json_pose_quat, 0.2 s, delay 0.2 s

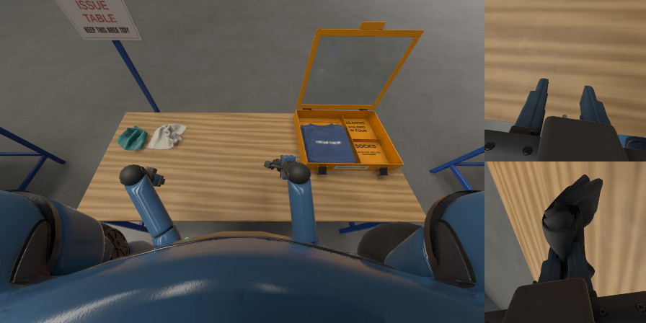R 468 -181 236, 61 0 -79, -79 0 -61, 12. L 401 408 189, 32 15 -93, -15 -97 -21, 42. Base. Head 0 60. Camera 99 8 897, 50 0 -87, 0 -100 0
{"right": {"position": [0.468, -0.181, 0.236], "rotation": [0.228, -0.669, 0.669, -0.231], "gripper": 0.012}, "left": {"position": [0.401, 0.408, 0.189], "rotation": [0.091, -0.979, 0.091, -0.157], "gripper": 0.042}, "base": [0.000, 0.000, 0.000], "head": [0.001, 1.048]}

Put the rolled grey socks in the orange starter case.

{"right": {"position": [0.467, -0.185, 0.235], "rotation": [0.231, -0.666, 0.671, -0.229], "gripper": 0.007}, "left": {"position": [0.400, 0.403, 0.192], "rotation": [0.094, -0.979, 0.092, -0.157]}, "base": [0.000, -0.048, 0.000], "head": [0.003, 1.046]}
